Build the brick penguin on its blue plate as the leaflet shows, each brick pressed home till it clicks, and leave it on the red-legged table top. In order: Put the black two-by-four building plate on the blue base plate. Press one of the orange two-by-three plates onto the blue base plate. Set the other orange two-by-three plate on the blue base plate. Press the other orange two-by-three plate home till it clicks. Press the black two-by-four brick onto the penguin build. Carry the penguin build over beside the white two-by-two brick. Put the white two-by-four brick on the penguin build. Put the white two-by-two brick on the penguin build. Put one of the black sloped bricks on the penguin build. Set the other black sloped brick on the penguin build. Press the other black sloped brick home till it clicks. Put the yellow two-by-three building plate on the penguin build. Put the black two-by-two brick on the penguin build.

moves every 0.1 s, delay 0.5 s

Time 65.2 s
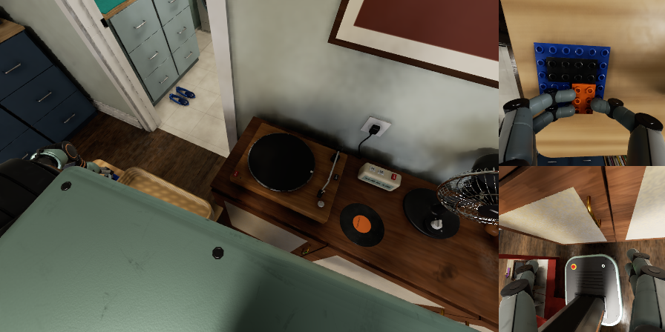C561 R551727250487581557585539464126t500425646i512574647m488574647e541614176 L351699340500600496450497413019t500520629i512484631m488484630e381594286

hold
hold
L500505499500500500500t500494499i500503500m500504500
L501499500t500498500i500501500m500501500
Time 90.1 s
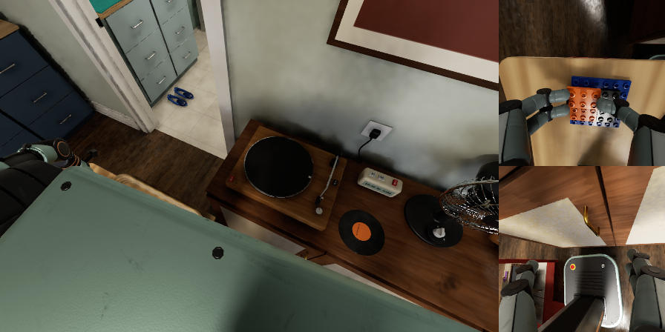C561 R551727250487581557585539464126t500425646i512574647m488574647e541614175 L350691341498600502587503452034t500527630i512477630m488476631e374582283

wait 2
L501500500499500500500
L501501499
L501502498498500499500
L500503497
L500503498499500500500
L500503497
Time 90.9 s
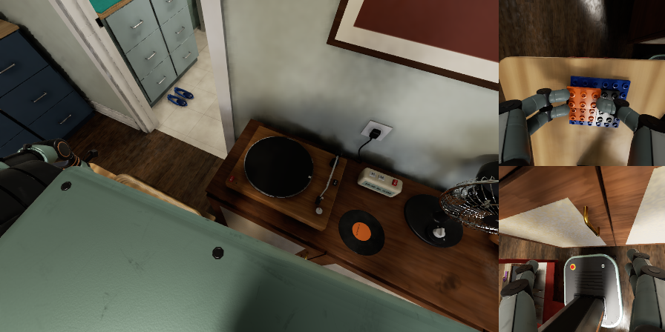C561 R551727250487581557585539464126t500425646i512574647m488574647e541614175 L351691341498600502587503452034t500527630i512477630m488476631e374582283

L500503497
L500503498
L501501498
L502500498
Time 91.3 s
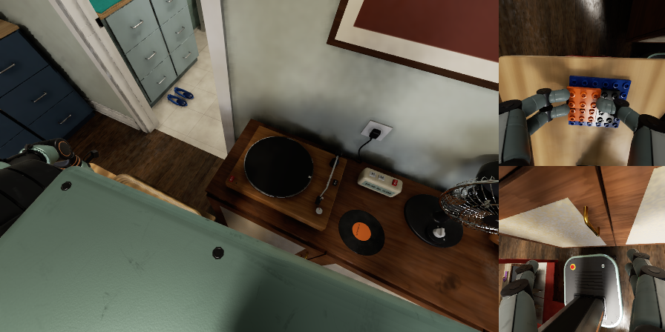C561 R551727250487581557585539464126t500425646i512574647m488574647e541614175 L351693341499600500587501452034t500527630i512477630m488476631e376585283

L501500498
L499501499
L499502499499500498500
L500504500498500496500
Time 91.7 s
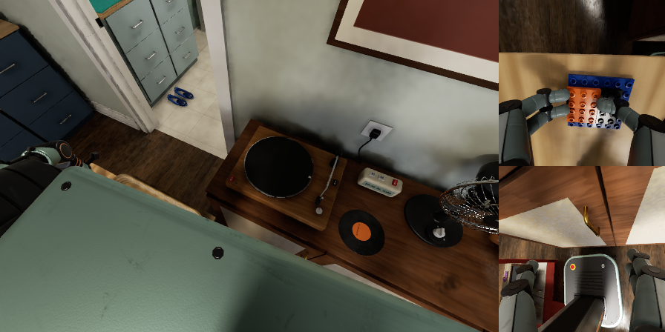C561 R551727250487581557585539464126t500425646i512574647m488574647e541614175 L350695340498600500588501452034t500527630i512477630m488476631e376586283

R500500500 L501505500498500496500
L501505500498500497500i500505499
hold
L501505499499500499500
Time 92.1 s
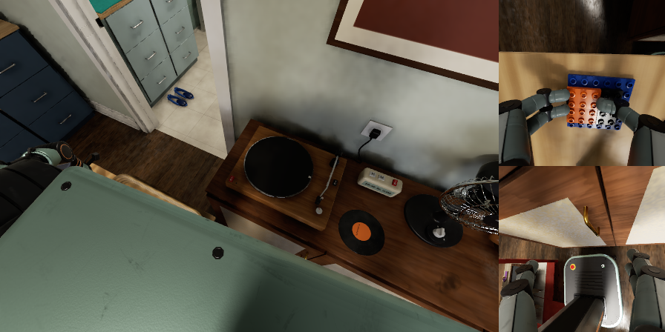C561 R551727250487581557585539464126t500425646i512574647m488574647e541614175 L350695340498600500587501451034t500527630i512477630m488477631e377587283

hold
hold
L501501500t500494498i500503500m500504499
L500498500t500498499i500501500m500501500
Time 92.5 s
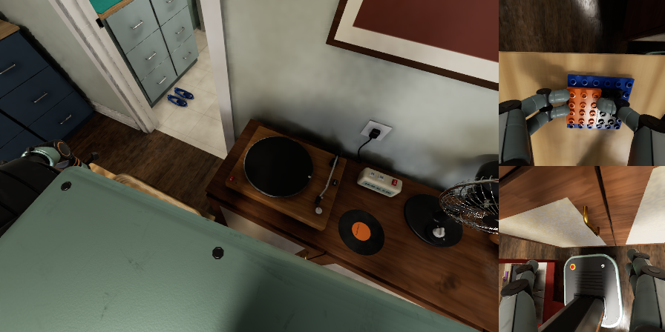C561 R551728250487581557585539464126t500425646i512574647m488574647e540615176 L350695340503600497587496452034t500528630i512477629m488477630e379590286

L499498500t500501500i500499500m500499500
L499498501t500502500i500498500m500498500
L500498500t500504500i500496500m500496500
Lt500504500i500496500m500496500
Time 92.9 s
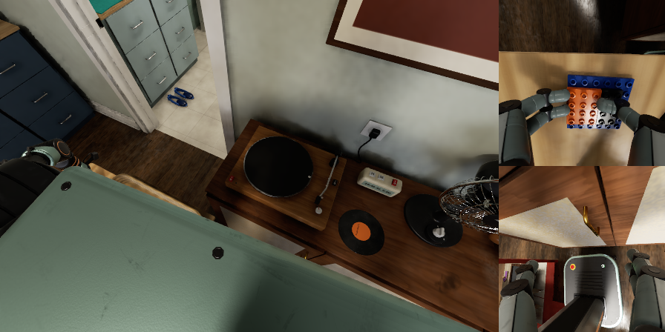C561 R550728250487581557585539464126t500425646i512574647m488574647e540615176 L350695340504600496587495451034t500528630i512477629m488477630e379590286

Lt500502500m500496500
Lt500500499i500498501
Li500498501
L501496500t500499500
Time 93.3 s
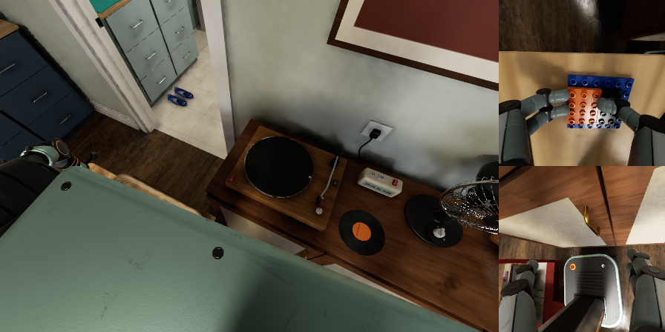C561 R551727249487581557585539464126t500425646i512574647m488574647e541614175 L350695340504600496587495452036t500529630i512476630m488476631e380590286

L500493500500500501500t500499500
L494491503503500505500
L488492506506500509500
L487495507507500511500
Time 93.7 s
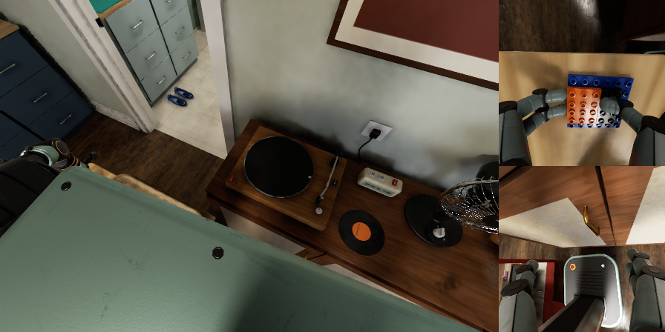C561 R551727249487581557585539464126t500425646i512574647m488574647e541614175 L349695340504600496587495452043t500532630i512472630m488471631e379590286

L489498507507500510500
L494501504504500506500
L497503501
L500505500
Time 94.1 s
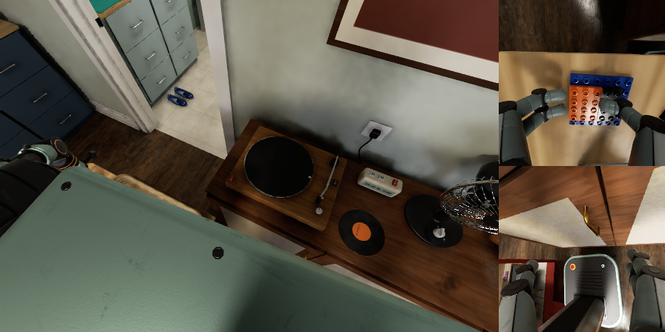C561 R551727249487581557585539464126t500425646i512574647m488574647e541614175 L348693341499600499587500451043t500531629i512471630m488471631e376586284

L501507500
L501508500
L501511499
L500512500t500501503
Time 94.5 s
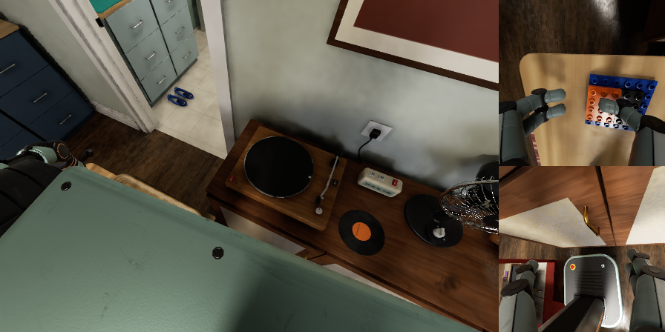C561 R551727250487581557585539464126t500425646i512574647m488574647e541614175 L343692344488599506587514452043t500531629i512471630m488471631e376585283

L500511500t500502504
L499511500t500503505
L499509500t500504506
L498503501
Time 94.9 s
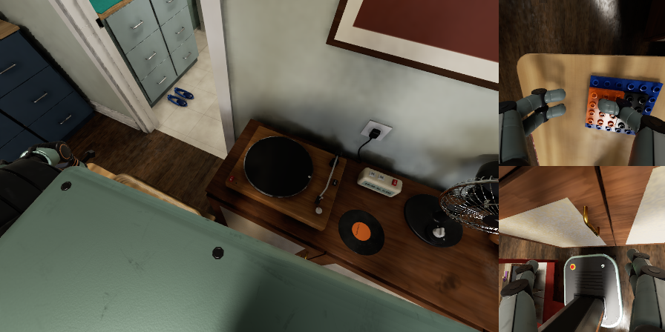C561 R550728250487581557585539464126t500425646i512574647m488574647e540615176 L342694344488599506587513452041t500529627i512471630m488471631e377589285

L498497501t500505507
L499492500t500505507
L500488500t500505505
L501486499t500503502
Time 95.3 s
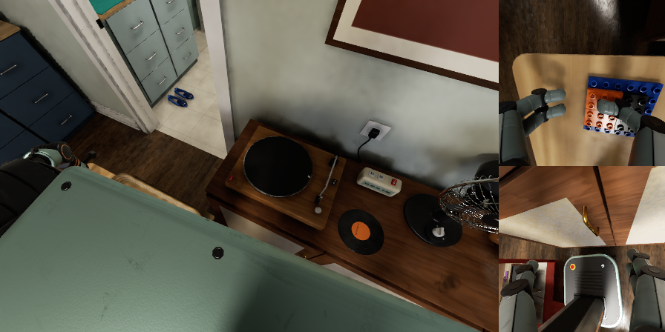C561 R550728250487581557585539465126t500425646i512574647m488574647e540615177 L342695345489599506587512452040t500528626i512471630m488471631e378590286

L502488499t500498497
L502493499t500497496
hold
hold
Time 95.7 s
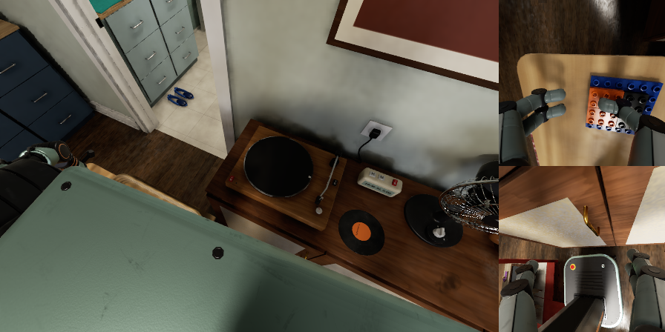C561 R551727249487581557585539464126t500425646i512574647m488574647e541614175 L343693343489599506587513452044t500532633i512471630m488471631e376584283

hold
L501494500t500503500i500496501m500496501
L505489501499501499500t500506506i500487512m500488512
L518480504496506495500t500513514i500488514m500488514
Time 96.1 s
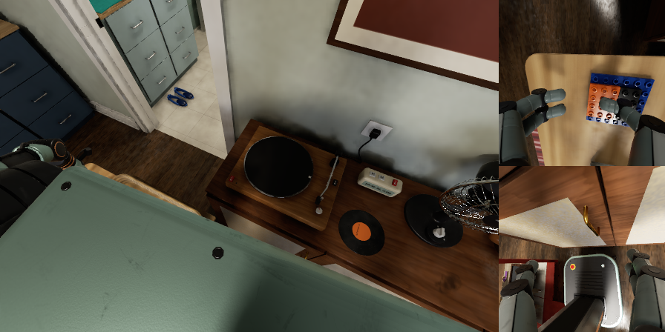C561 R551727250487581557585539464126t500425646i512574647m488574647e541614175 L343689344488599506587514452043t500531631i512471630m488471631e374581284

L532474506493512490500t500512514
L541479502491521486500i500496505m500495505
L545488494490528482500t500503503i500497503m500496503
L543496484492533479500i500497502
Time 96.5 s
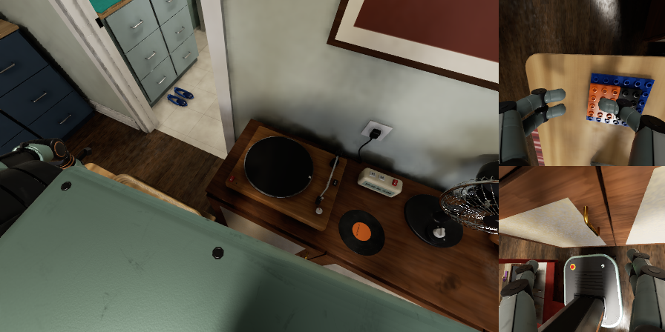C561 R551727249487581557585539464126t500425646i512574647m488574647e541614175 L343688344488599506587513452046t500532630i512469632m488469632e373578284

L540502476495534478500
L537506470498535477500t500501499
L534507466500534478500t500501500
L534507462502532478500
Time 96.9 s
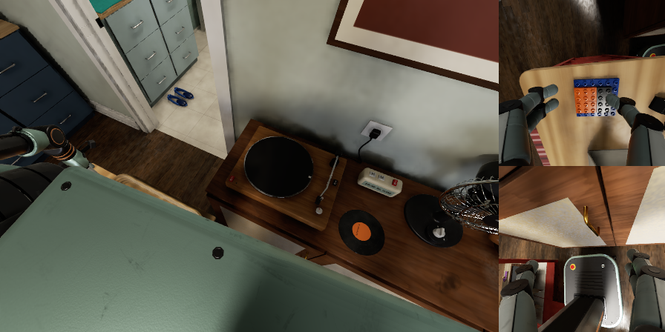C561 R551727249487581557585539464126t500425646i512574647m488574647e541614175 L357680345504600497574495433072t500545646i512456645m488456645e372570289

L534508459504531477500
L533507457506529476500
L534505456507528476500
L535502454508526477500
